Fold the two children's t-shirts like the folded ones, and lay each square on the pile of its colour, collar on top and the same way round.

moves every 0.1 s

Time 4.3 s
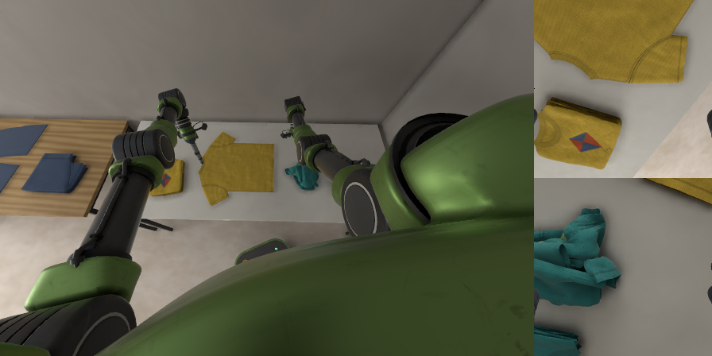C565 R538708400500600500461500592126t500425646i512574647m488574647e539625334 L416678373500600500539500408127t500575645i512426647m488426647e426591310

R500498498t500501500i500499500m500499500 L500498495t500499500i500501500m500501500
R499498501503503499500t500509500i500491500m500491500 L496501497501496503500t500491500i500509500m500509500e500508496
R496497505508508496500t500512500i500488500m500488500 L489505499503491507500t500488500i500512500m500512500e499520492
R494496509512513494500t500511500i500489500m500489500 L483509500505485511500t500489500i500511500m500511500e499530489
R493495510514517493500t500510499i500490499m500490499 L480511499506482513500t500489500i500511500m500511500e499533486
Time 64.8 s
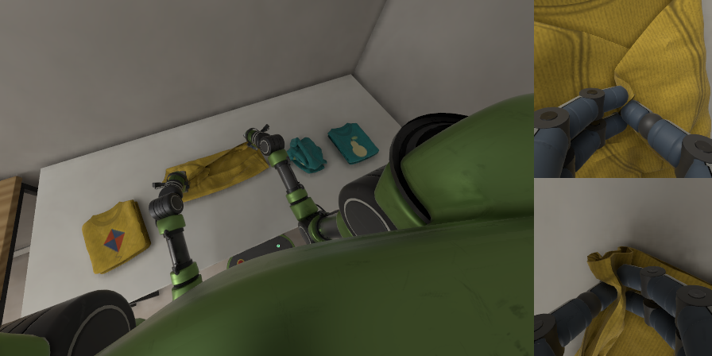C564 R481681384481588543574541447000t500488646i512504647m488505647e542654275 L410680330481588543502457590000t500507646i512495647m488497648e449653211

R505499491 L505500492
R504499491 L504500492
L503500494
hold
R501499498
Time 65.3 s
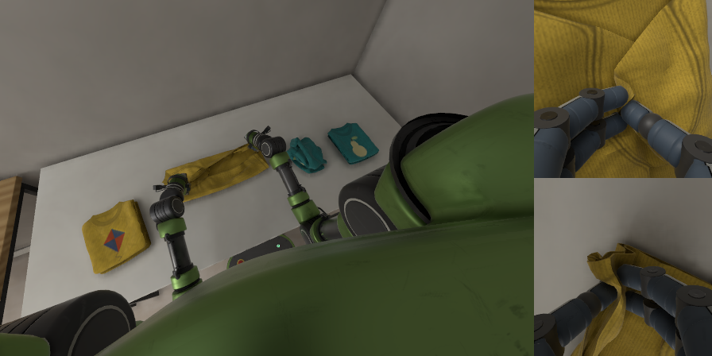C564 R482681382481588543574542447000t500488646i512504647m488505647e543654272 L411680328481588543502457590000t500507646i512495647m488497648e450652208

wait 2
R501499499498501499500t500525487i500483491m500482490 L501499500t500476485i500518490m500519489
R502500498496502498500t500509494i500499497m500498496 L501498501t500491493i500504495m500504495
R503499498494502498500t500490499i500517500m500516499 L501497503t500510499i500488499m500489498
R503500497492502498500t500482500i500523500m500522500 L500497504t500517500i500482500m500482499
R504499497492502498500t500479501i500524500m500523500 Lt500520501i500481501m500479500
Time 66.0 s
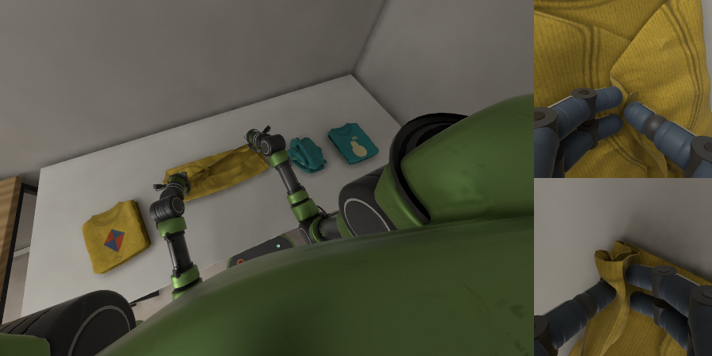C564 R483681381484591538574537444016t500482645i512515646m488516646e543654274 L411679329481588543502457590008t500513645i512487646m488490646e450653209

R503499497492503498500t500487500i500514500m500514500 L500498503t500512501i500488501m500486501
R503499497493503497500t500496500i500506500m500505500 L501498503t500504500i500496500
R503499497493502497500i500501500 L501497503m500499500
R503499497492502497500 L501497503t500499500
R503499497492502498500t500502500i500498500m500498500 L500497503
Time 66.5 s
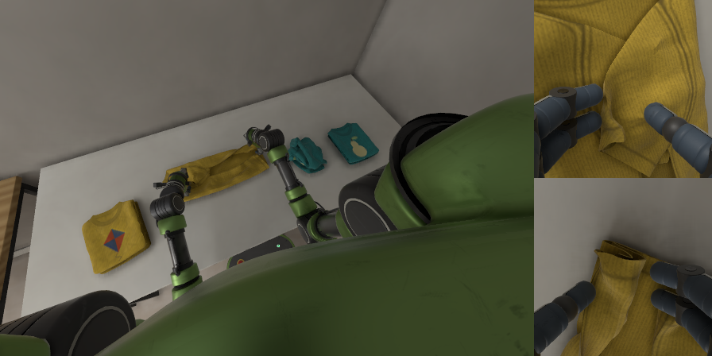C564 R484681380488595529573528438041t500470645i512529646m488529647e541653277 L411679330481588543502457590032t500525645i512476647m488477646e449653210

R503498497492502498500t500506499i500495499m500495499 L500498503
R503499497493502498500t500508498i500493499m500494499 L500498503
R503498497493502497500t500506499i500495499
R503498497493503497500i500497500
R502497497492503497500t500500501
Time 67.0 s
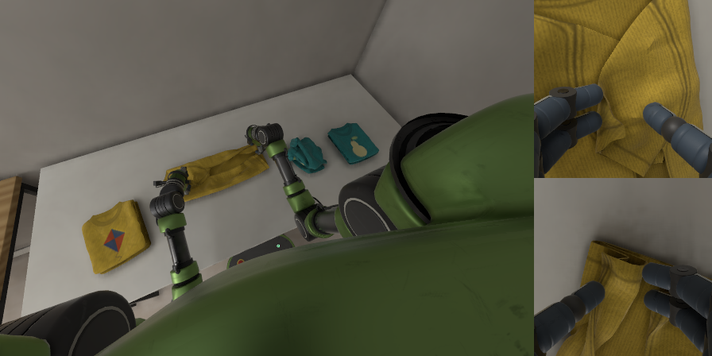C564 R485681379492598520572519433028t500478644i512523645m488523646e539653281 L411678331481588543502457590031t500524645i512476647m488477646e448653211

R501498498492502498500
Rt500499501m500500501
R501499499497501499500i500500501
R501499499
hold
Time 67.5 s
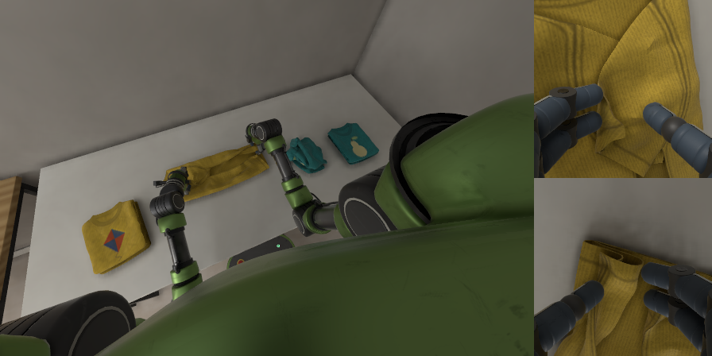C564 R486681378494599513571513431029t500477645i512522646m488523646e538652284 L411678331481588543502457590031t500524645i512476647m488477646e449653211

Rm500499500
hold
hold
R495496503497500499500 L501497497
R490493506493500497500 L502496495
R485490510491500496500 L503494493
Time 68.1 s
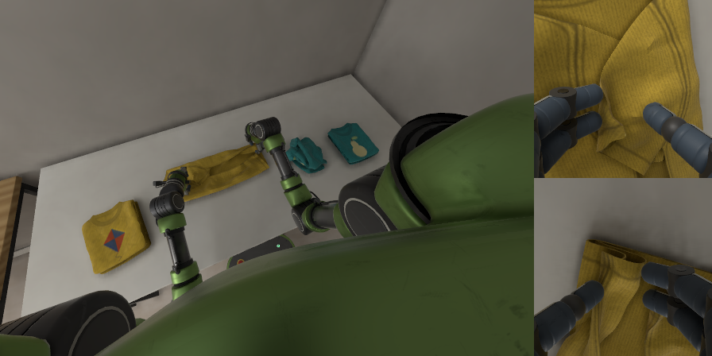C564 R485680379495599510571511430028t500477645i512522647m488522647e536651287 L411677331481588543502457590031t500524645i512476647m488477646e449653211

R484490510490500495500t500496500i500504500m500504500 L503494492
R483494507492500496500t500494500i500506500m500506500 L503492492
R482499502 L503490491
R481504498i500503500 L503489491
R482506495 L503488490
